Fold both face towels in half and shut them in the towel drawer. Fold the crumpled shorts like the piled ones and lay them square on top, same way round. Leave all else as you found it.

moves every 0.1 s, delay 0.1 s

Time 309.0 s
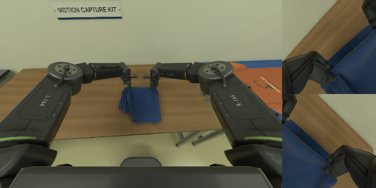C552 R524640372499594466501534594001t514527605i519542605m502540606r490538602l477540592e567559310 L479641373500594466499466406003t514478605i520462604m505463605r492464547l482465543e437560310 E500552

R501508510 L500508510
R500507510 L500508509
R501507509 L500506509
R500506508 L500506507
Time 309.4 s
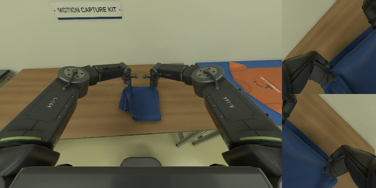C552 R524643376499594466501534594001t514527605i519542605m502540606r490538602l477540592e563563310 L480643376500594465499465406003t514478605i520462604m505463605r492464547l482465543e441564310 E500552

R501505506 L500504506
R500503504 L500504504
R500502501
hold
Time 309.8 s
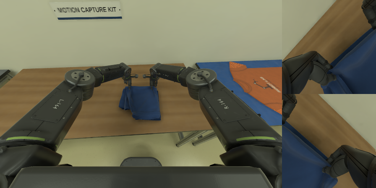C552 R524645378499594466501534594001t514527605i519542605m502540606r490538602l477540592e559567310 L480645379500594466499466406003t514478605i520462604m505463605r492464547l482465543e445567310 E500552

hold
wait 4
R501498498 L499498498
hold
hold
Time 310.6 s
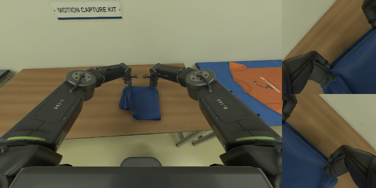C552 R524645378499594466501534594001t514527605i519542605m502540606r490538602l477540592e559567310 L480645379500594466499466406003t514478605i520462604m505463605r492464547l482465543e446568310 E500552

hold
R500500500i496480489 L500500499
R500501501501500499500 L500501501
R500502502 L500502502501501500500
R500502502 L500502502
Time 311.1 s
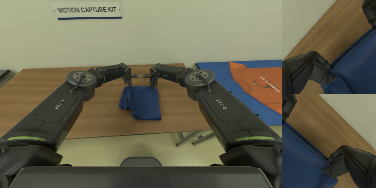C552 R524646379499594467501533594001t514527605i519542605m502540606r490538602l477540592e558567310 L480646380500594466499466406003t514478605i520462604m505463605r492464547l482465543e446568310 E500552

R500503503 L500502502
R500503502501500500500 L500502502501500500500
R500502501
hold
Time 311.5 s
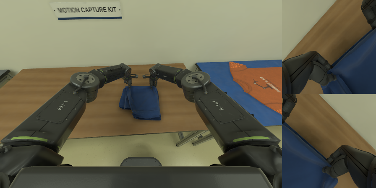C552 R524647380500594467501533594001t514527605i519542605m502540606r490538602l477540592e555569309 L480647381499594467499467406003t514478605i520462604m505463605r492464547l482465543e449570309 E500552

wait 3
Rt503533484 Lt503465485i494514492
Rt501524490i498489495m502497497r499506501l499505501 Lt502473490i498505497m499505495r500500501l500500501
Rt499505498i499507500m501512500r499516501l498516501 Lt500492498i501489501m500487501r500501503l501501504
Rt498490500i499519500m500522501r499522500l500522500 Lt499506500i501479501m500479501r500501505l501502505
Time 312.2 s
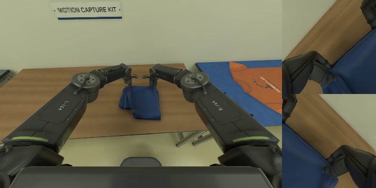C552 R524647381500595467501533595002t514527605i519543606m502541606r489541603l476543593e555570309 L480647381499594467499467406004t514477605i521460605m504461605r492464548l482465543e449570309 E500552

Rt498486500i498520499m501517499r499522500l501519499 Lt499510500i500479500m501477500r500501504l501502506
Rt499485500i498518498m501513498r501512499 Lt498513500i499481499m501481499
Rt500493500i499508499m501506499l501505499 Lt499506500i498491500m500491500r500500502l500500502
Rt500499500i500502500 Lt500501500i499498500m500498500
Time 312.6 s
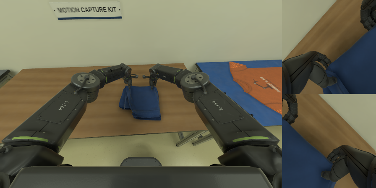C552 R524647381500595467501533595035t512515604i517564605m503561605r489563603l476564592e555570309 L480647381499594467499467406036t512485604i521437605m505436605r492466552l482468549e449570309 E500552

Ri501498501 Lr500500502l500500501
Rl500501500 Lm500502500
hold
Lr500501501
hold
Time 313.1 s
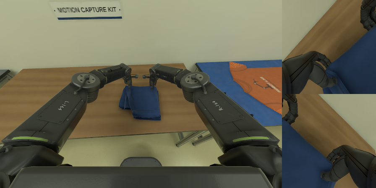C552 R524647381500595468501532595035t513515604i518563605m503563605r490563602l477565592e555570309 L480647381499594467499467406035t513485604i520437605m505437605r492466555l482468550e449570309 E500552

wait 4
R500498497
hold
hold
hold
R500497498501500500500 L500497498502500500500
R500495499502500500500 L500496499503500500500
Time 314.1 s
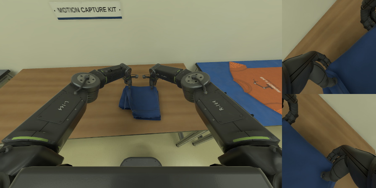C552 R524647381500595468501532595035t513515604i518563605m503563605r490563602l477565592e555570309 L480647381499594467499467406035t513485604i520437605m505437605r492466555l482468550e449570309 E500552

R501493500504500500500 L499493500504500500500
R501491500505500500500 L499491501505500500500e496490502
R501490500506500500500 L499489501506500500500e493488502
R501489501506500500500 L500489500506500500500
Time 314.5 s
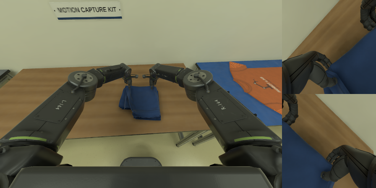C552 R524646381500596471501529596035t513515604i518563605m503563605r490563602l477565592e557568309 L480646382499596471499471404035t513485604i520437605m505437605r492466555l482468550e447568310 E500552

R500489500506500500500 L500488499506499500500
R500488499506500500500 L499488498506499500500
R500487498506500500500 L500488498506500500500e489493500
R500487497506500500500 L500488498506500500500e488496499
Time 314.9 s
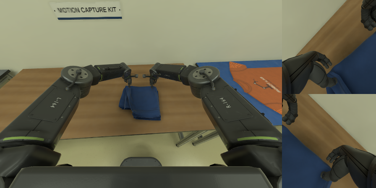C552 R524642382500597478501522597035t513515604i518563605m503563605r490563602l477565592e561564310 L480642383499597477499477403035t513485604i520437605m505437605r492466555l482468550e443563310 E500552

R500487497506500500500e511492500 L500487498506500500500e490494499
R500487497505500500500 L500486497506500500500
R500486497505500500500 L500486496506500500500
R501486496506500500500 L500486496506500499500
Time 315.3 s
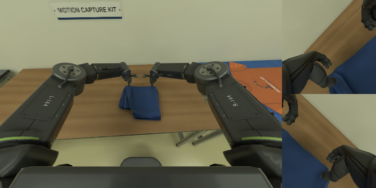C552 R524638382500599484501516599035t513515604i518563605m503563605r490563602l477565592e565559310 L479639383499599484499484401035t513485604i520437605m505437605r492466555l482468550e439560310 E500552

R500486496506500500500 L499486495506500500500
R500486495506500500500 L500485495506500500500
R500485495506500500500 L500485495506500500500
R500485494506500500500 L500485495505500500500
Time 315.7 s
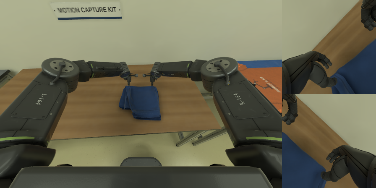C552 R524634382500600491501509600035t513515604i518563605m503563605r490563602l477565592e568555310 L479634382499600491499491400035t513485604i520437605m505437605r492466555l482468550e435556310 E500552

R500485494505500501500 L500486494505500499500
R500487494505500501500 L500486494505500499500
R500489495 L500489495504500500500
R500491496503500500500 L500491496503500500500
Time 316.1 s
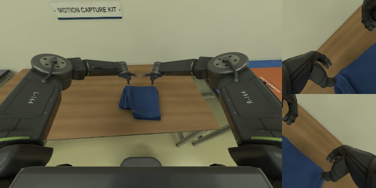C552 R524629380500600497501503600035t513515604i518563605m503563605r490563602l477565592e572551309 L479629381500600498499498400035t513485604i520437605m505437605r492466555l482468550e431552309 E500552

hold
hold
hold
L500499498
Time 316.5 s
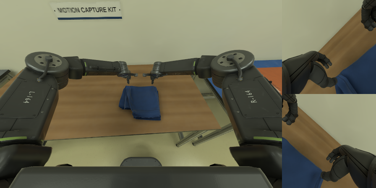C552 R524627380500600500501500600035t513515604i518563605m503563605r490563602l477565592e573549309 L480627380500600500499500400035t513485604i520437605m505437605r492466555l482468550e430550309 E500552

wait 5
R500500499
hold
hold
hold
R502493495t500497500i500503500m500503500r500503500l500503500 L499493495t500503500i500497500m500497500
R503486490t500492500i500509500m500508500r500509500l500508500 L497486490t500509500i500491500m500491500e494489498
R505477484t500486500i500514500m500513500r500513500l500513499 L495477484t500514500i500486500m500486500e488481495
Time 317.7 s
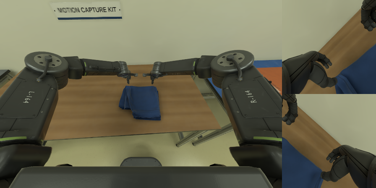C552 R524627380500600500501500600036t513515604i518563605m503564605r490564602l477566592e573549309 L479627380500600500499500400036t513485604i520436605m505436605r492466555l482468550e430550308 E500552

R507471479t500483500i500517500m500517500r500516500l500514497 L493472479t500517500i500483500m500483500
R508469476t500483499i500515500m500518500r500518500l500513495 L491470476t500517499i500483499m500482500
R510470474t500486498i500511499m500514499r500512500l500510495 L490471474t500513499i500488499m500487500
R510474473t500492499i500507499m500508500r500507499 L490474473t500508499
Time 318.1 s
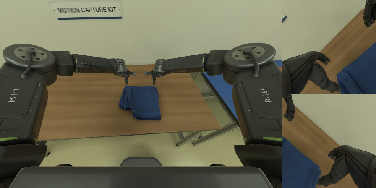C552 R526619374500600501501500600072t512498605i518582606m503582606r490582603l477582589e579543306 L477619375500600501499501400072t512503605i520417605m505418606r492466555l482468550e424543306 E500552

R511477472m500503500r500503499 L489477472
R511480471e519481487 L488480471
R512482470 L488482470
R513483469 L487483469e480485485
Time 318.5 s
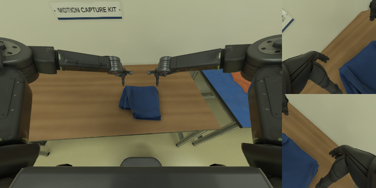C552 R529611366500600501501499600081t512490603i518589604m503590605r489589602l477586587e587536302 L474611366500600501499501400081t512510603i520411604m505411605r492466555l482468550e416537302 E500552

R514484468 L486483468
R514484467 L485484467
R515485466 L485485466
R515486465 L484487466
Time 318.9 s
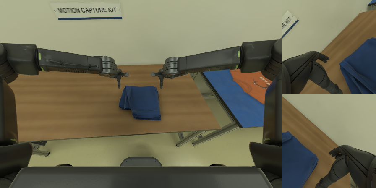C552 R534606356500600501501499600081t512490603i518589604m503590605r489590602l477586587e594531297 L469606356500600501499501400081t512511603i520411604m505411605r492466555l482468550e408533296 E500552

R516488464 L483488465
R517490462 L483490464
R517491462e529507477 L482491463
R517494463e527510478 L483494464e474508476
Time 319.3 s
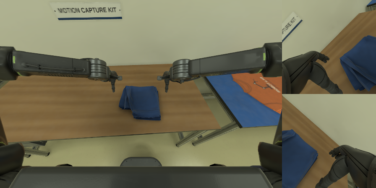C552 R539602345499600501501499600081t512490603i518589604m503590605r489590602l477586587e602529290 L464602345500600501499501400081t512511603i520411604m505411605r492466555l482468550e400532289 E500552

R516495466 L484495466
R514497472 L487497472
R511498478 L489498478
R507500486 L493499486
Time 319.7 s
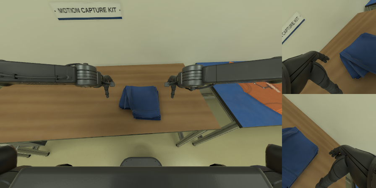C551 R544600334499600501501499600081t512490603i518589604m503590605r489590602l477586587e611532282 L459600334500600501499501400081t512511603i520411604m505411605r492466555l482468550e391534281 E500552

hold
hold
hold
hold
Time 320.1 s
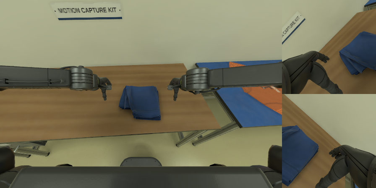C551 R546600330500600500501500600081t512490603i518589604m503590605r489590602l477586587e613533280 L457600331500600500499500400081t512511603i520411604m505411605r492466555l482468550e389535279 E500552

hold
hold
hold
hold
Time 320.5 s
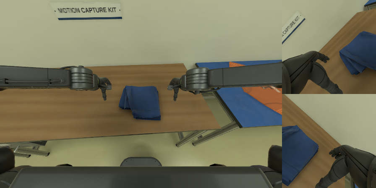C551 R546600330500600500501500600081t512490603i518589604m503590605r489590602l477586587e613532280 L457600331500600500499500400081t512511603i520411604m505411605r492466555l482468550e389535278 E500552

hold
hold
hold
hold
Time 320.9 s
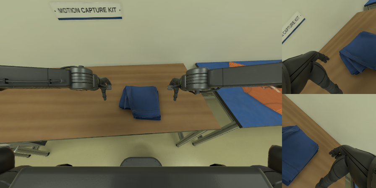C552 R546600330500600500501500600081t512490603i518589604m503590605r489590602l477586587e613532280 L457600331500600500499500400081t512511603i520411604m505411605r492466555l482468550e389535278 E500552

hold
hold
hold
hold
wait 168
done
